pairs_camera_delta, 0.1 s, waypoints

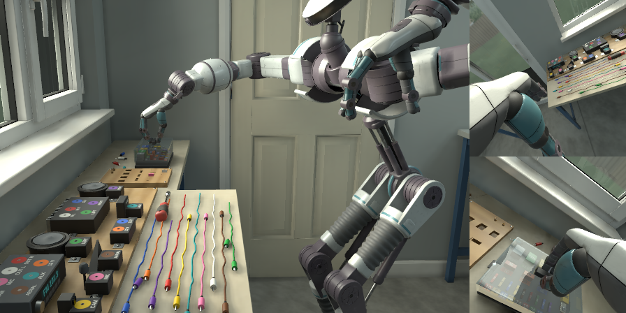R -331 -74 1839, -1 97 24, -100 0 -4, 9, tips 21 42 153, 29 71 155, 6 72 154. L 274 -93 842, 0 97 25, 96 -7 28, 119, tips 22 14 152, 30 -130 154, 6 -130 154. Base. Camera 487, 0 -97 -25

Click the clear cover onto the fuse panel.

R: position x=+0 y=+5 z=+1 rotation rx=+0.5 ry=-0.3 rz=-0.5 grip=-9 thumb thumb_x=+1 thumb_y=+11 thumb_z=-3 index index_x=+0 index_y=-8 index_z=-3 middle middle_x=+0 middle_y=-4 middle_z=-2 | L: position x=+0 y=+0 z=+0 rotation rx=-0.2 ry=-0.3 rz=+0.0 | base forward=+0 left=+0 turn_left=+0.0
